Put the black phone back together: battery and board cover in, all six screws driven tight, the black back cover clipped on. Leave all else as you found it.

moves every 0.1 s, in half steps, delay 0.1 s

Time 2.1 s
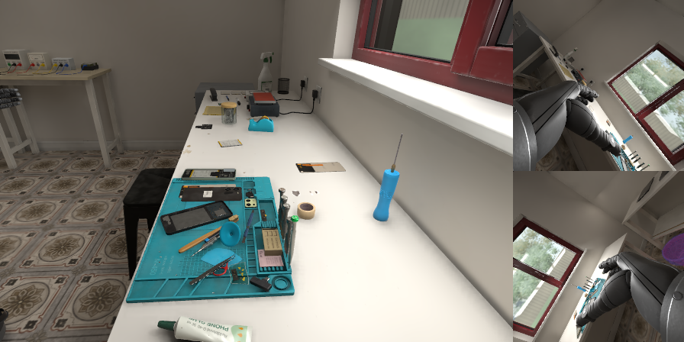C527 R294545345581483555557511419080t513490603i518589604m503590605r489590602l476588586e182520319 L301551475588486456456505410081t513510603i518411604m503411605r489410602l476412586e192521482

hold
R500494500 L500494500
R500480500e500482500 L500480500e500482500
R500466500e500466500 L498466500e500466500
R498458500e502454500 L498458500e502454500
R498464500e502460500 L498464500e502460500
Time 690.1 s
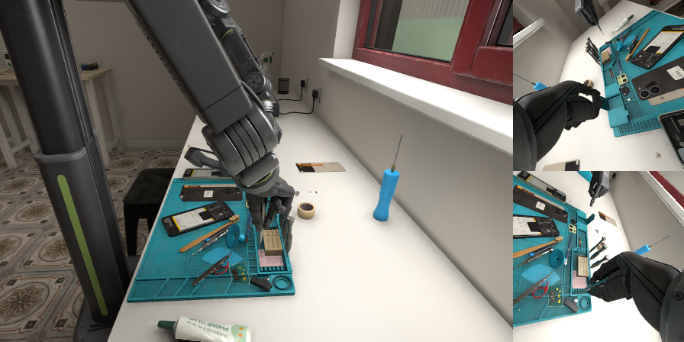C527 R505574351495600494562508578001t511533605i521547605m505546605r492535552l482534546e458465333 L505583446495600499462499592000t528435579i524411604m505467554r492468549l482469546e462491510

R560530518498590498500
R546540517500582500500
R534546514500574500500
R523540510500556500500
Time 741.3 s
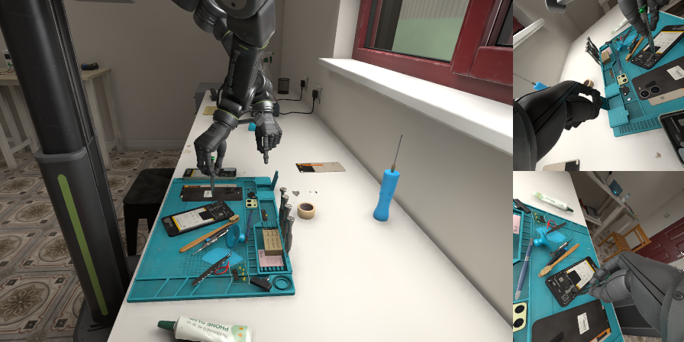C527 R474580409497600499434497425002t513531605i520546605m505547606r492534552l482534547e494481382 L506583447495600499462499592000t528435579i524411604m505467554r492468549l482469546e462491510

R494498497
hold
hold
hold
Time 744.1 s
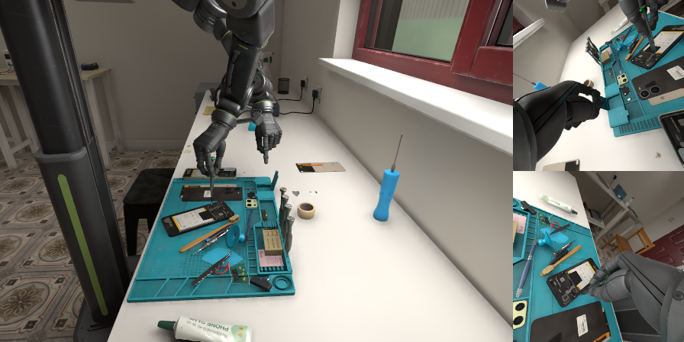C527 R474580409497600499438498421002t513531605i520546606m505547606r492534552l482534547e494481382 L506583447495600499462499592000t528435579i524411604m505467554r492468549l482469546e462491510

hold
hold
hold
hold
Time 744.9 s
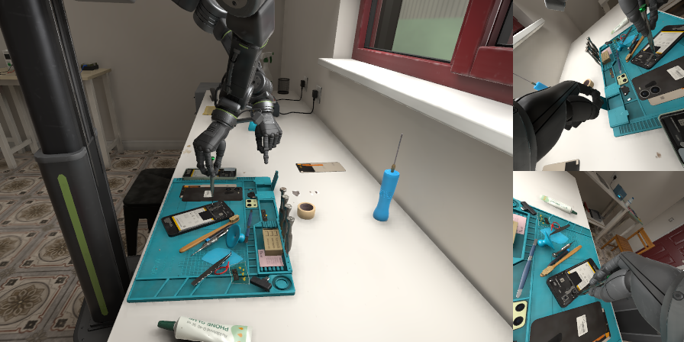C527 R474579409497600499438498421003t513531605i520546606m505547606r492534552l482534547e494481382 L506583447495600499462499592000t528435579i524411604m505467554r492468549l482469546e462491510

R498498500498506500500
hold
R498498500500504500500
hold
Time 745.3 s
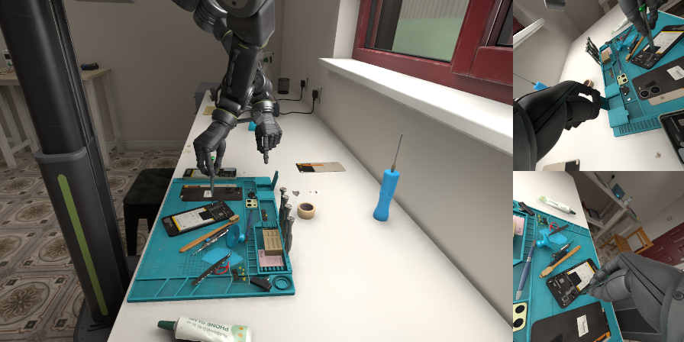C527 R474579409497600499436497423003t513531605i520546606m505547606r492534552l482534547e494481382 L506583447495600499462499592000t528435579i524411604m505467554r492468549l482469546e462491510

hold
hold
hold
hold
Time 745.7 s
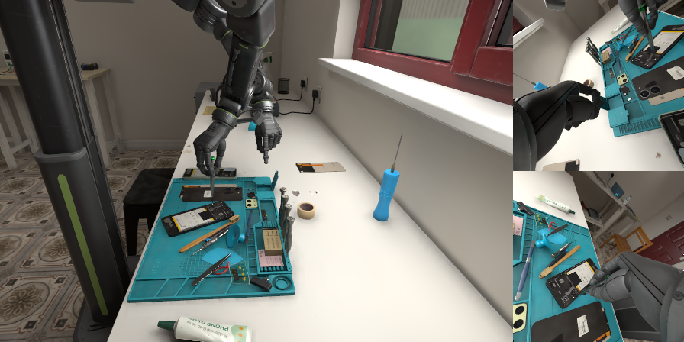C527 R474579409497600499436497423003t513531605i520546606m505547606r492534552l482534547e494481382 L506583447495600499462499592000t528435579i524411604m505467554r492468549l482469546e462491510

R498500502500502500500
R496500501500506500500
hold
hold
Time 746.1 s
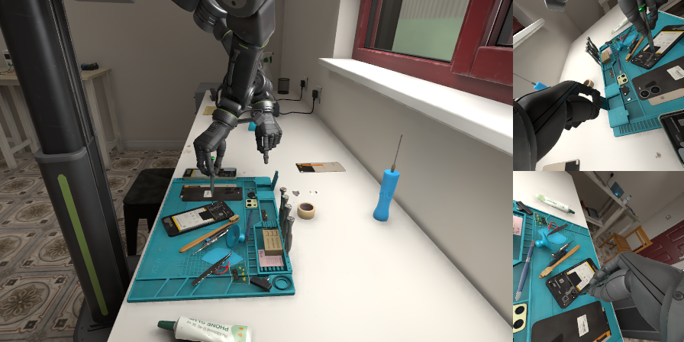C527 R474579409497600499435497424003t513531605i520546606m505547606r492534552l482534547e494481381 L506583447495600499462499592000t528435579i524411604m505467554r492468549l482469546e462491510

R498498502
hold
hold
hold
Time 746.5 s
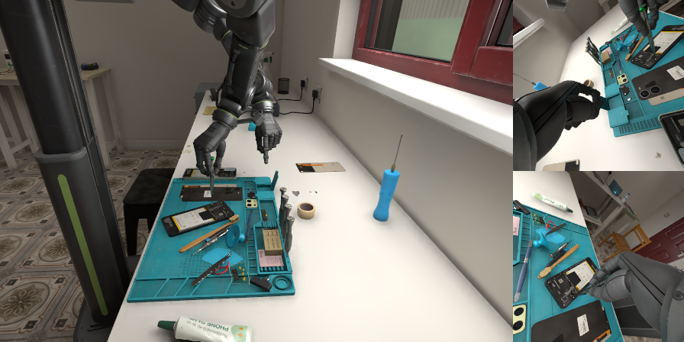C527 R474579409497600499434497425003t513531605i520546606m505547606r492534552l482534547e494481381 L506583447495600499462499592000t528435579i524411604m505467554r492468549l482469546e462491510

hold
R498498500500502500500
R498498500500506500500
hold
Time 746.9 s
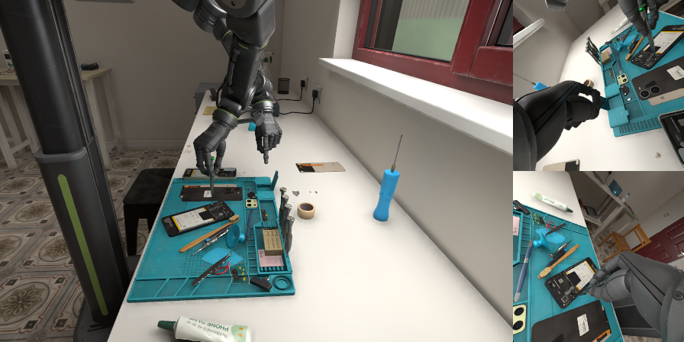C527 R474579409497600499433497426003t513531605i520546606m505547606r492534552l482534547e493481381 L506583447495600499462499592000t528435579i524411604m505467554r492468549l482469546e462491510

hold
R498498502
hold
hold
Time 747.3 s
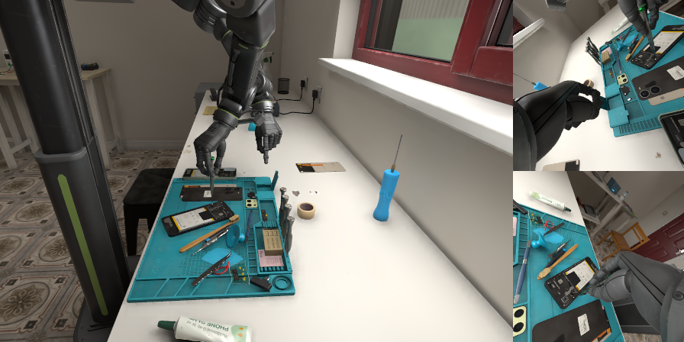C527 R474579409497600499432497427003t513531605i520546606m505547606r492534552l482534547e493481381 L506583447495600499462499592000t528435579i524411604m505467554r492468549l482469546e462491510

hold
hold
R498498502500502500500
R498498502500504500500
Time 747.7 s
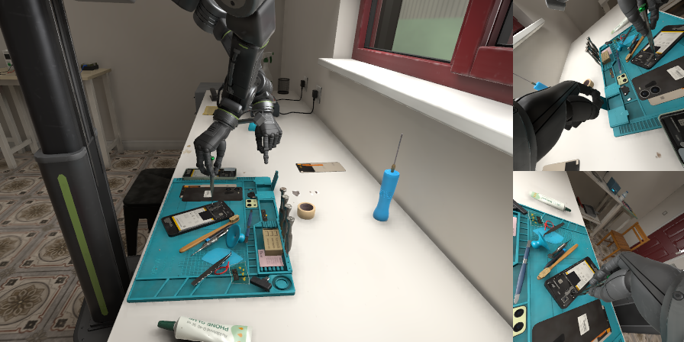C527 R474579409497600499432497427003t513531605i520546606m505547606r492534552l482534547e493481381 L506583447495600499462499592000t528435579i524411604m505467554r492468549l482469546e462491510

R498498502500506500500
hold
hold
hold
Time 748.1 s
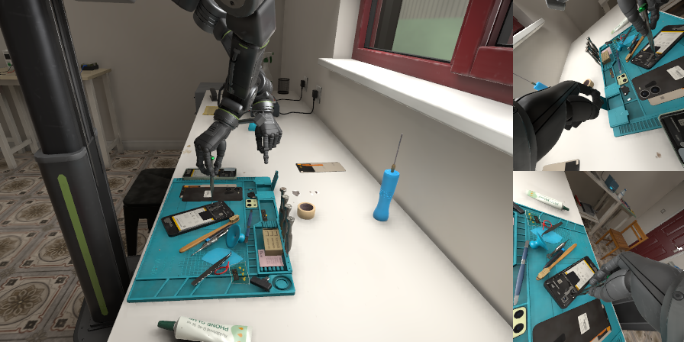C527 R474579409497600499430497429003t513531605i520546606m505547606r492534552l482534547e493481380 L506583447495600499462499592000t528435579i524411604m505467554r492468549l482469546e462491510

hold
hold
hold
R498500500
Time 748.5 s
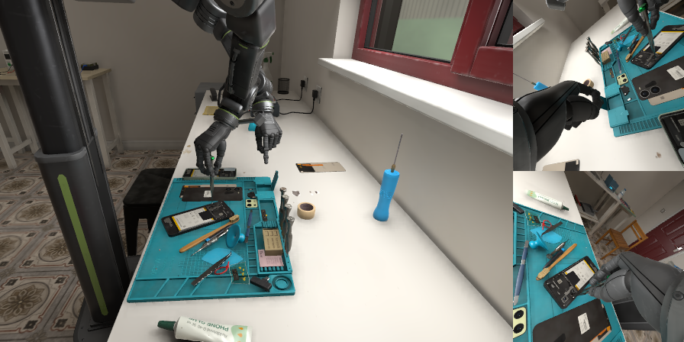C527 R474579409497600499430497429003t513531605i520546606m505547606r492534552l482534547e493481380 L506583447495600499462499592000t528435579i524411604m505467554r492468549l482469546e462491510

hold
hold
R498498500
hold
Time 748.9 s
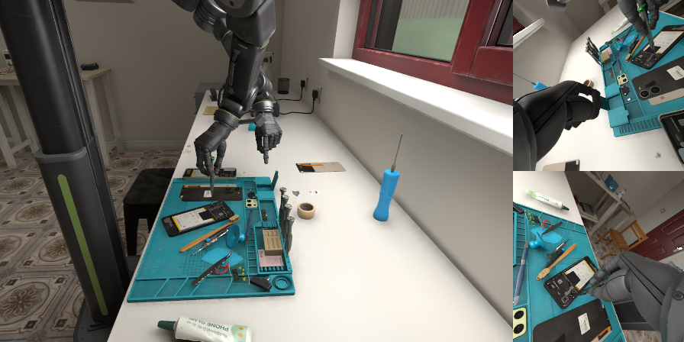C527 R474579409497600499430497429003t513531605i520546606m505547606r492534552l482534547e493481380 L506583447495600499462499592000t528435579i524411604m505467554r492468549l482469546e462491510

hold
hold
hold
hold
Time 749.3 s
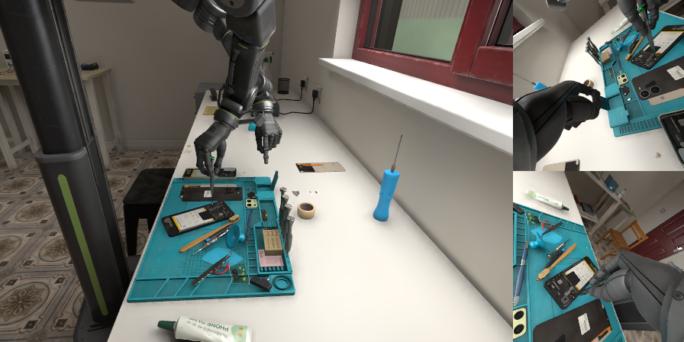C527 R474579409497600499430497429003t513531605i520546606m505547606r492534552l482534547e493481380 L506583447495600499462499592000t528435579i524411604m505467554r492468549l482469546e462491510

hold
hold
R497498504
hold
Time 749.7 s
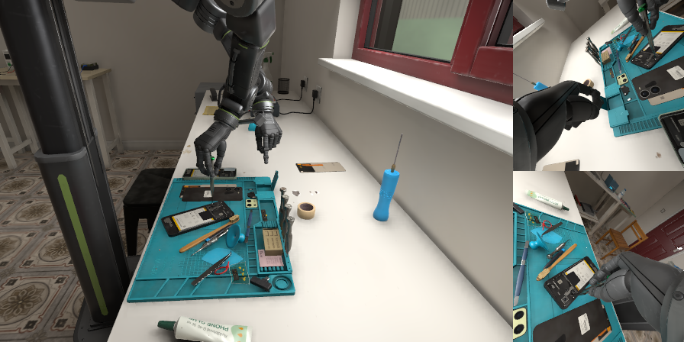C527 R474579409497600499430497429003t513531605i520546606m505547606r492534552l482534547e493481380 L506583447495600499462499592000t528435579i524411604m505467554r492468549l482469546e462491510

hold
hold
hold
hold
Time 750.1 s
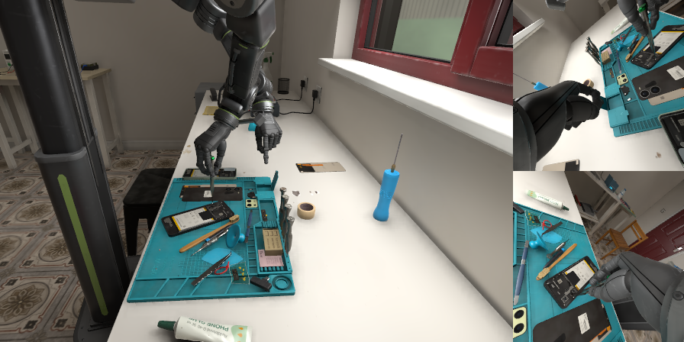C527 R474579409497600499430497429003t513531605i520546606m505547606r492534552l482534547e493481380 L506583447495600499462499592000t528435579i524411604m505467554r492468549l482469546e462491510

hold
R496500499500502500500
R496500499500504500500
hold
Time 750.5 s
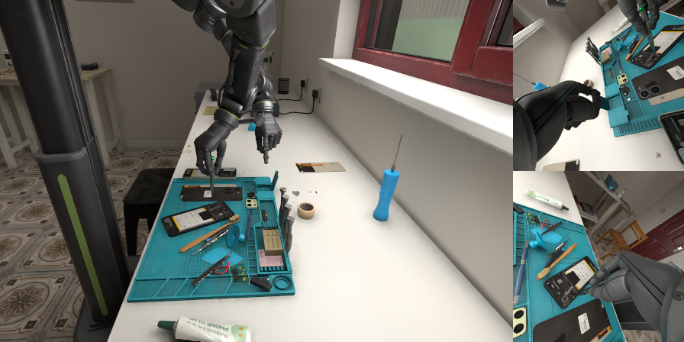C527 R474579409497600500430497429003t513531605i520546606m505547606r492534552l482534547e493481380 L506583447495600499462499592000t528435579i524411604m505467554r492468549l482469546e462491510

hold
hold
hold
hold
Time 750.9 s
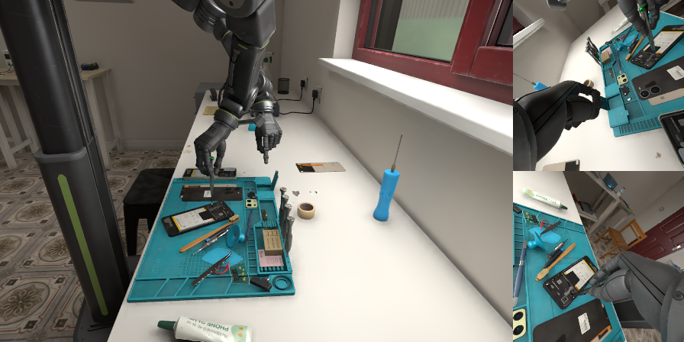C527 R474579409497600500429497430003t513531605i520546606m505547606r492534552l482534547e493481380 L506583447495600499462499592000t528435579i524411604m505467554r492468549l482469546e462491510

hold
hold
hold
R498498502500496500500
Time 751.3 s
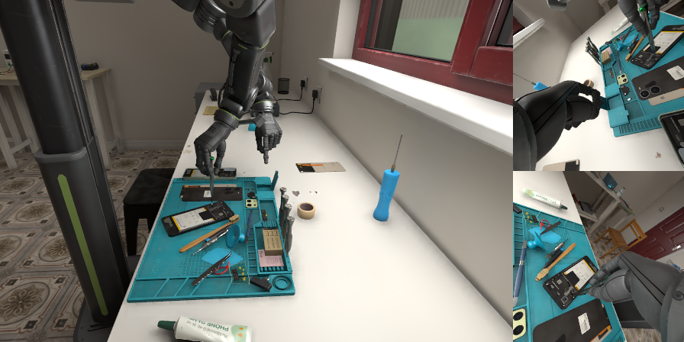C527 R474579409497600500429497430003t513531605i520546606m505547606r492534552l482534547e493481380 L506583447495600499462499592000t528435579i524411604m505467554r492468549l482469546e462491510

hold
hold
hold
hold
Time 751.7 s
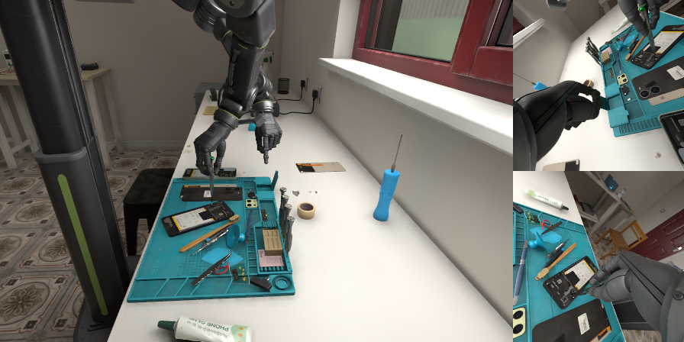C527 R474579409496600500430497429003t513531605i520546606m505547606r492534552l482534547e493481380 L506583447495600499462499592000t528435579i524411604m505467554r492468549l482469546e462491510

hold
hold
hold
R500498500
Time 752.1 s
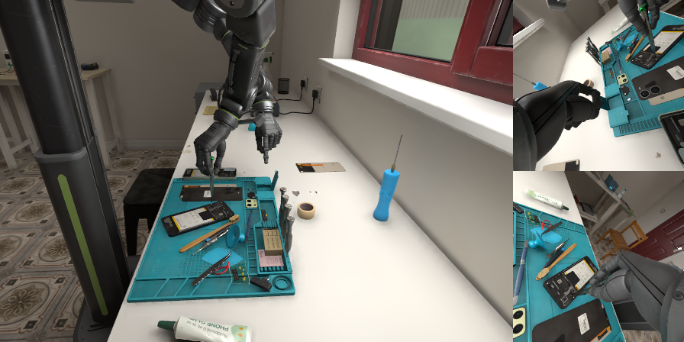C527 R474579409496600500430497429003t513531605i520546606m505547606r492534552l482534547e493481380 L506583447495600499462499592000t528435579i524411604m505467554r492468549l482469546e462491510

hold
hold
hold
hold
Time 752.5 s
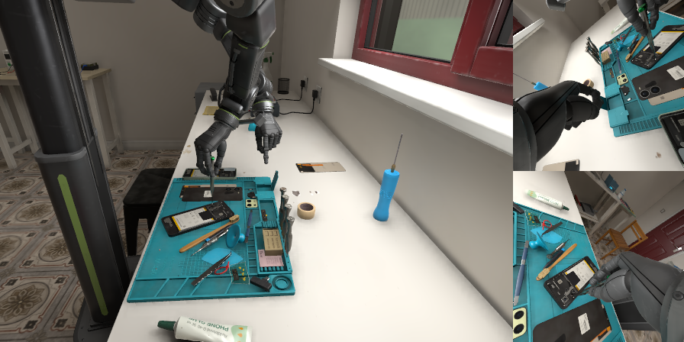C527 R474579409496600500430497429003t513531605i520546606m505547606r492534552l482534547e493481380 L506583447495600499462499592000t528435579i524411604m505467554r492468549l482469546e462491510

hold
hold
hold
hold
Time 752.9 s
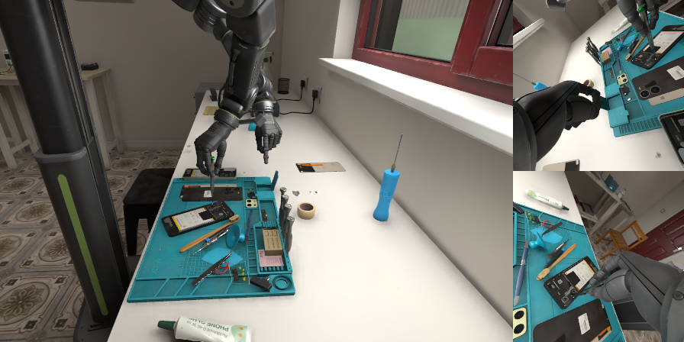C527 R474579409496600500430497429003t513531605i520546606m505547606r492534552l482534547e493481380 L506583447495600499462499592000t528435579i524411604m505467554r492468549l482469546e462491510

R498498502498502498500
R496498501498504498500
hold
R496498501500504500500
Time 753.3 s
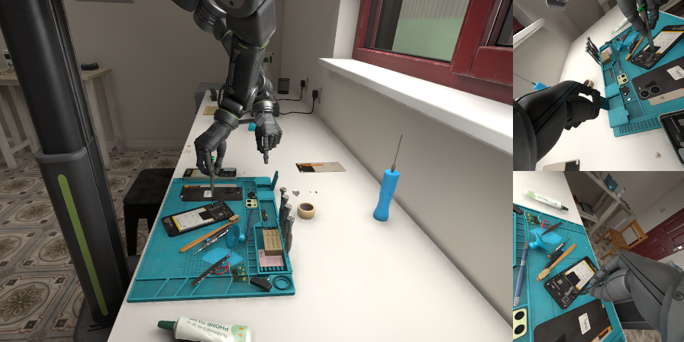C527 R474579409497600499429497430003t513531605i520546606m505547606r492534552l482534547e493481380 L506583447495600499462499592000t528435579i524411604m505467554r492468549l482469546e462491510

hold
hold
hold
hold
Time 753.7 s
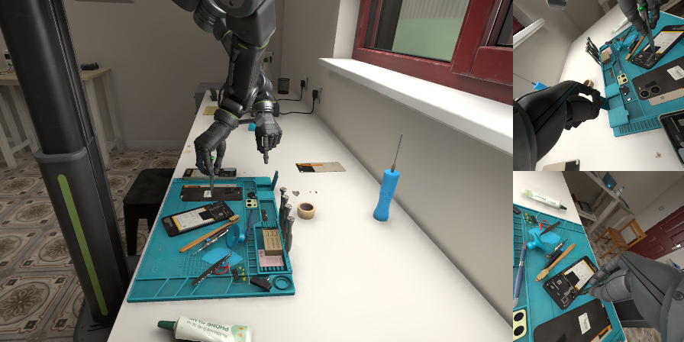C527 R474579409497600499428497430003t513531605i520546606m505547606r492534552l482534547e493481380 L506583447495600499462499592000t528435579i524411604m505467554r492468549l482469546e462491510

hold
R498504502
R498508502
hold
